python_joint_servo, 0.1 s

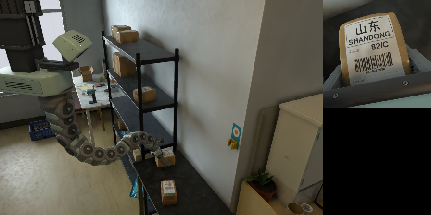R joints -77 4 25 21 25 -25 43, 548 444 74, 49 30 -82, 53 -85 0, 89. Torso joints 382. Base. Camera 890 -846 1145, -25 86 -44, 96 28 -1
arm.servo_j([-1.345, 0.076, 0.432, 0.375, 0.437, -0.433, 0.756])
arm.gripper.move(0.089)
torso.move(0.382)
base.move(0.000, 0.000, 0.000)

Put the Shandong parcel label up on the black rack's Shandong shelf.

arm.servo_j([-1.317, 0.052, 0.444, 0.421, 0.449, -0.462, 0.823])
arm.gripper.move(0.084)
torso.move(0.383)
